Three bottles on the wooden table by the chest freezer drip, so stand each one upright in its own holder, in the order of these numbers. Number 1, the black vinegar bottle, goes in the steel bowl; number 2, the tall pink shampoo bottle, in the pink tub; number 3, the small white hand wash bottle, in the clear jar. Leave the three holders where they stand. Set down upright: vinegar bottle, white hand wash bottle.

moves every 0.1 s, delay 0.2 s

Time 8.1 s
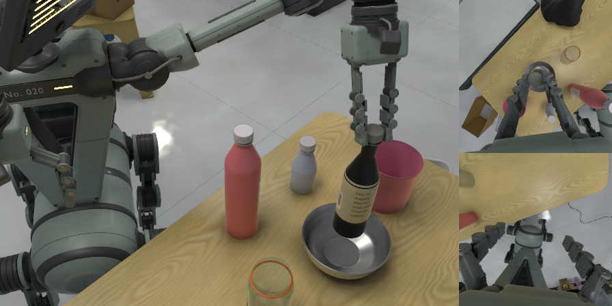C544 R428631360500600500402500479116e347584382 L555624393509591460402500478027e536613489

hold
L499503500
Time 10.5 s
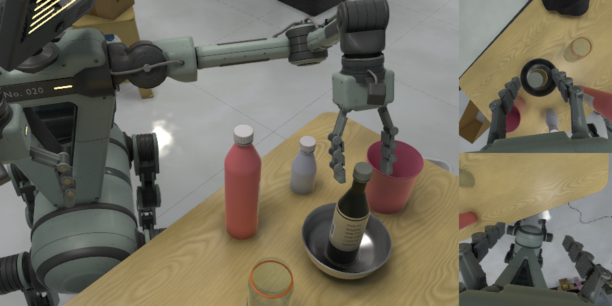C544 R428631360500600500402500479116e347584382 L555645393509591460402500478070e542641484

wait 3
L500501501
hold
L501501500
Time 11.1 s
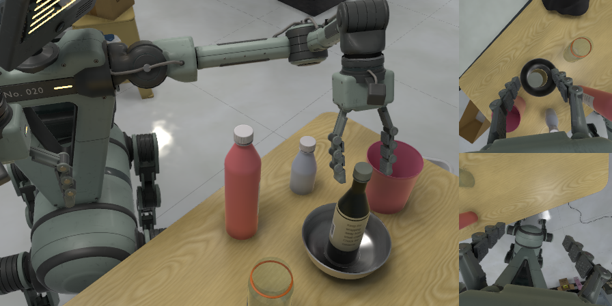C544 R428631360500600500402500479116e347584382 L555645393509591460402500478070e542641484

hold
hold
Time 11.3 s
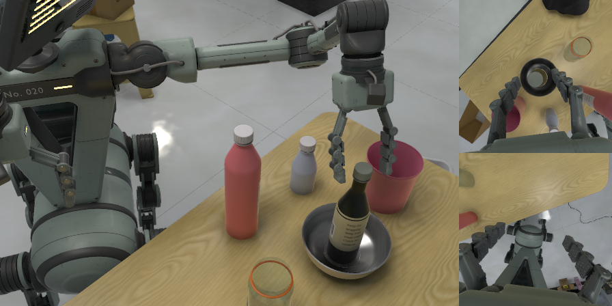C544 R428631360500600500402500479116e347584382 L555645393509591460402500478070e543643483

L499494501
L498486503
